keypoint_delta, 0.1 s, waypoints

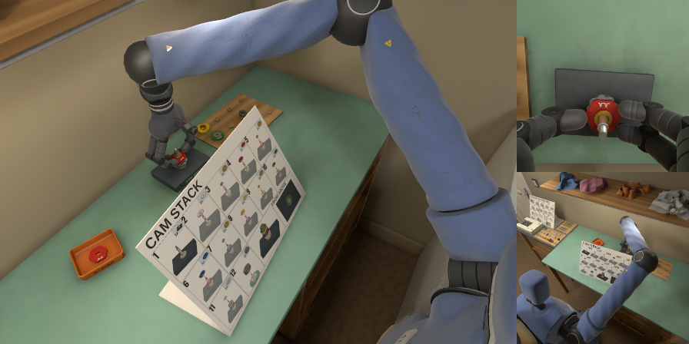R -260 676 661, 1 100 0, -60 0 -80, 35, tips 0 -30 159, 15 27 161, -15 27 160. Base. Camera 738, -3 75 66, 100 3 0

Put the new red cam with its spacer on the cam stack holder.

R501502500489501488507501512t500506497i500496497m500495499 B500500500
